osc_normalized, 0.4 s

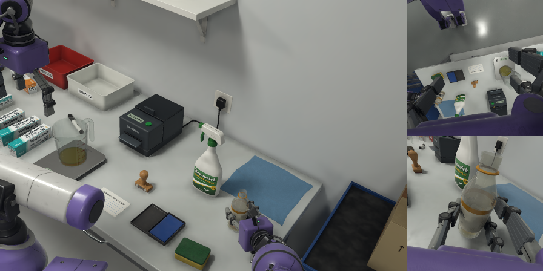R 745 -196 65, 59 75 -31, 79 -62 0, 53. L 344 229 476, 0 0 -100, 0 100 0, 128. Camera -159 -561 1071, 69 41 -60, 57 -81 11

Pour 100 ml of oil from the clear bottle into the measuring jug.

[0.000, 0.000, 0.000, 0.000, 0.000, 0.000, -0.37, 0.000, 0.000, 0.000, 0.000, 0.000, 0.000, -1.00]
